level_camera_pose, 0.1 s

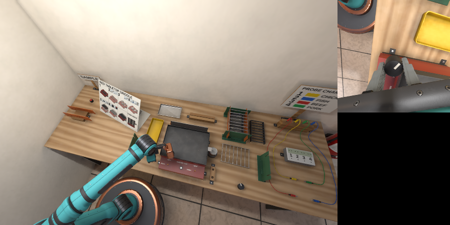R -166 946 252, -1 100 1, -21 -1 98, 35. Base. Camera 1957, -6 86 52, 100 7 0
R458737313499600501479499598035 B500500500

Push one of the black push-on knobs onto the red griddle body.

R463735311500600500502500600025
